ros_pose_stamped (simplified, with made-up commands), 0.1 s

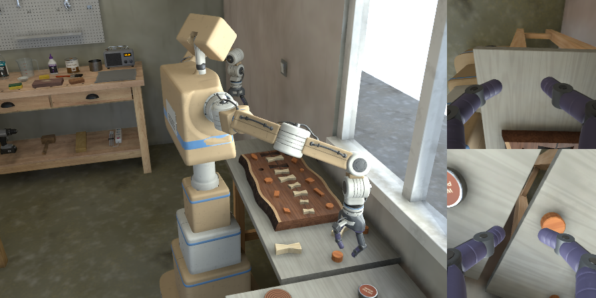R 297 -679 91, 0 0 -100, -31 95 0, 34, tips 0 -25 147, 0 25 147. L 301 399 167, 0 0 -100, 100 -4 0, 40, tips 0 29 146, 0 -28 146. Base. Camera -384 -1566 996, 26 85 -45, 95 -31 -4
right_pose: {position: {x: 0.2965, y: -0.6785, z: 0.0909}, orientation: {x: -0.155, y: 0.988, z: 0.001, w: 0.001}}
right_gripper: {position: 0.0339}
right_thumb: {thumb_x: 0.0000, thumb_y: -0.0253, thumb_z: 0.1465}
right_index: {index_x: 0.0000, index_y: 0.0252, index_z: 0.1469}
left_pose: {position: {x: 0.3014, y: 0.3990, z: 0.1672}, orientation: {x: -0.721, y: -0.693, z: 0.001, w: 0.001}}
left_gripper: {position: 0.0400}
left_thumb: {thumb_x: 0.0000, thumb_y: 0.0285, thumb_z: 0.1461}
left_index: {index_x: 0.0000, index_y: -0.0281, index_z: 0.1464}
base: {forward: 0.0000, left: 0.0000, turn_left: 0.000}

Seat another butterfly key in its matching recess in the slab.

right_pose: {position: {x: 0.2963, y: -0.6791, z: 0.0906}, orientation: {x: -0.154, y: 0.988, z: 0.001, w: 0.001}}
right_gripper: {position: 0.0340}
right_thumb: {thumb_x: 0.0000, thumb_y: -0.0261, thumb_z: 0.1461}
right_index: {index_x: 0.0000, index_y: 0.0255, index_z: 0.1465}
left_pose: {position: {x: 0.3012, y: 0.3984, z: 0.1675}, orientation: {x: -0.721, y: -0.693, z: 0.000, w: 0.001}}
left_gripper: {position: 0.0399}
left_thumb: {thumb_x: 0.0000, thumb_y: 0.0282, thumb_z: 0.1462}
left_index: {index_x: 0.0000, index_y: -0.0276, index_z: 0.1467}
base: {forward: -0.0001, left: 0.0012, turn_left: 0.003}
